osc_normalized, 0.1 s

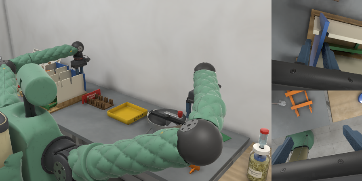R 579 -460 1118, 0 0 -100, 0 -100 0, 110. L 792 665 984, 0 0 -100, -100 -3 0, 26. Base. Camera -448 -1043 1736, 67 63 -39, 68 -73 -1

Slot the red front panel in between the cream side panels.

[0.000, 0.000, 0.000, 0.000, 0.000, 0.000, -1.00, 0.000, 0.000, 0.000, 0.000, 0.000, 0.000, 0.54, 0.000, 0.000, 0.000]
